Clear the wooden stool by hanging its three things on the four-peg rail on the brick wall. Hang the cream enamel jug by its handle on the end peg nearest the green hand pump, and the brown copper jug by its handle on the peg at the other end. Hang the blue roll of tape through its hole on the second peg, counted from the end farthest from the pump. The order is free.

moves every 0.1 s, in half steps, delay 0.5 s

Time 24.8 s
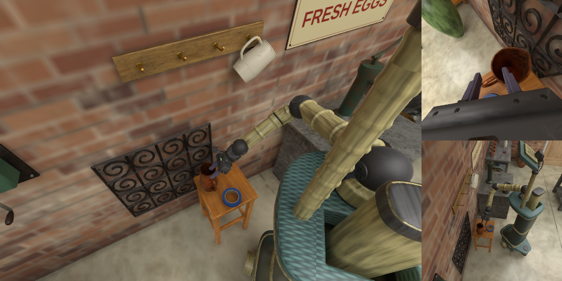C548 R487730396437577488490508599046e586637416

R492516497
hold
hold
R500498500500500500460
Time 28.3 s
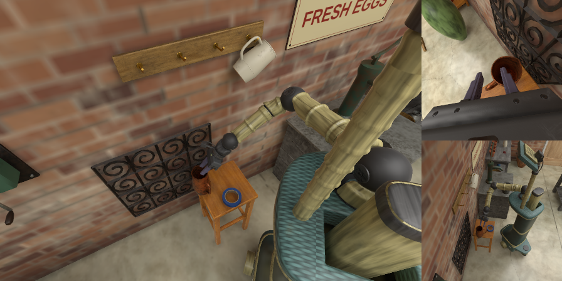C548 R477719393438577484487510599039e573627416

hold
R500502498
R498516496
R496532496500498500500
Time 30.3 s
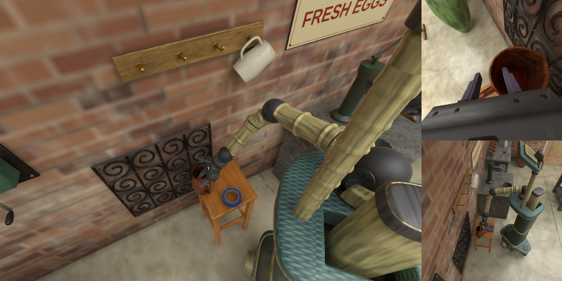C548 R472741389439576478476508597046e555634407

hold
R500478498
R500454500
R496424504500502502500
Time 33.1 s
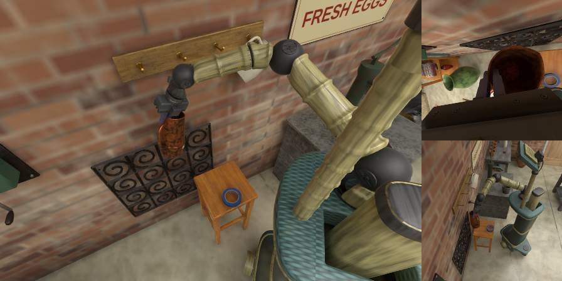C548 R444633399451587508577539551008e551575398

R514418521494536503500
R514418519494536503500
R514418521496538500500
R514424519496536500500
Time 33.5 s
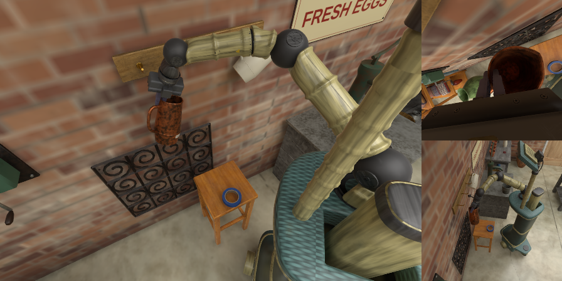C548 R444615403454588516588541525008e549565391

R514430517496532502500
R512444515496526502500
R509462511498518502500
R502480504
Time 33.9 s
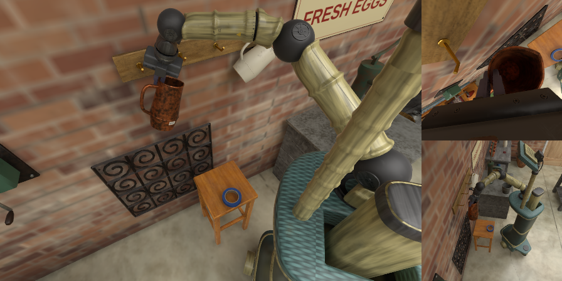C548 R447597408459588524590543498008e548558384

R502492502500502500500
hold
hold
R491500511497500506500
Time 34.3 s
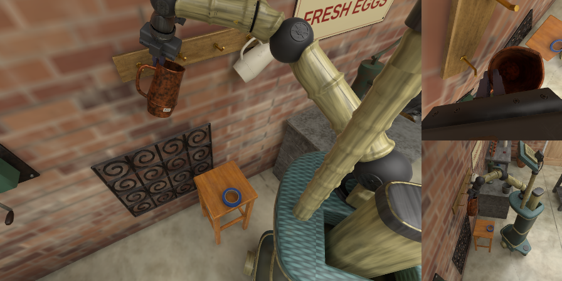C548 R449584411464588530587543476008e544554377

R484504524495500513500
R480510536494500517500
R478512540494500519500
R478516538494500519500
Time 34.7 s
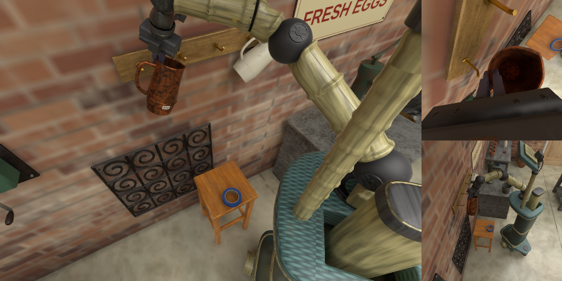C548 R450583412465588531586544475008e543554376

R482522536496500517500
R485524532495500515500
R488526523495500515500
R493524513495500513500
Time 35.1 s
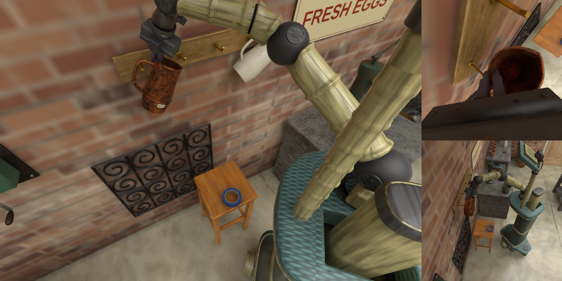C548 R446585418456585529582551473008e543557379

R496524504495500513500
R500520498497500512500
R502518496497500512500
R502514496493502515500
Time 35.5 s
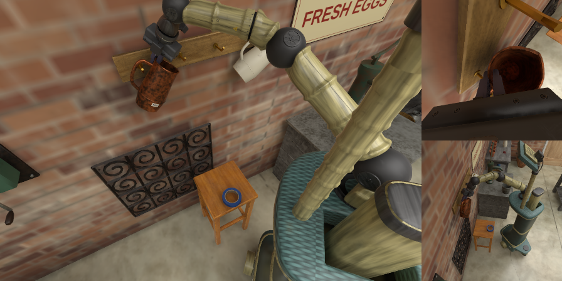C548 R442590426446580526575559471008e545562385

R502510498492502517500
R502508500494500517500
R502506500497500512500
R502504498499500506500
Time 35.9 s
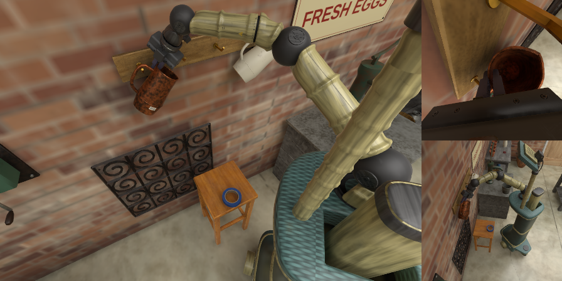C548 R441596427439576525569565470008e550564390

hold
hold
R502500500500500500500
hold
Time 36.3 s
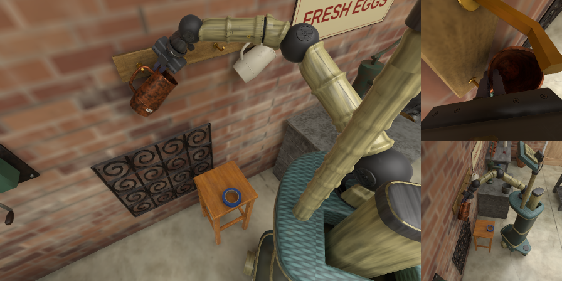C548 R441598426430569522561572466007e557563395

hold
R502498500500500500500
hold
hold
hold
R500500500500500500525
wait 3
R502498498
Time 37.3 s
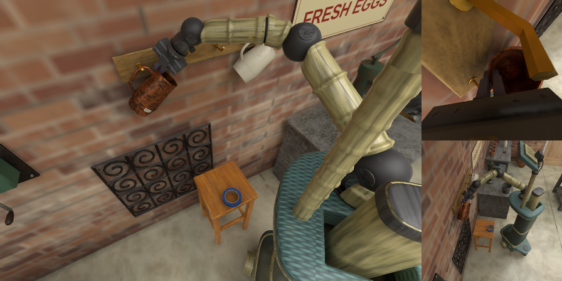C548 R441599426429567522559573466007e558563396

R514490495
R527482489
R539474484
R542470478
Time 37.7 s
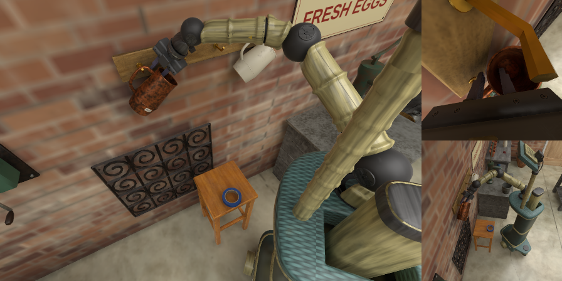C548 R440599426429567522559573465032e558563396

R542472463
R543480447
R547486429
R549490414
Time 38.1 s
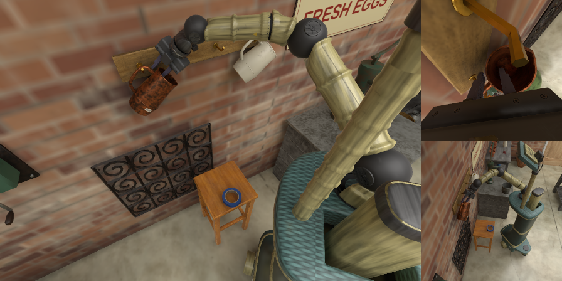C548 R444596425429567522559573465032e561561396

R549492410500498498500
R545494413
R535496432
R525498453
